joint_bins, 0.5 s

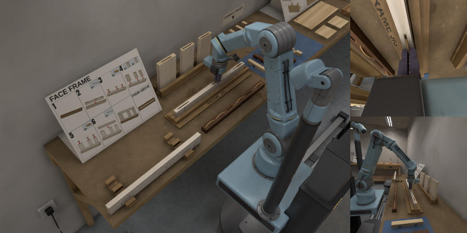R joints 11 16 0 117 -15 55 -116, 464 -79 77, 0 0 -100, 100 1 0, 2. Torso joints 391. Base. Camera -240 849 1158, 47 -44 -76, -69 -73 0

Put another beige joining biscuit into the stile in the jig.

128 128 128 128 128 127 128 50 128 128 128 128
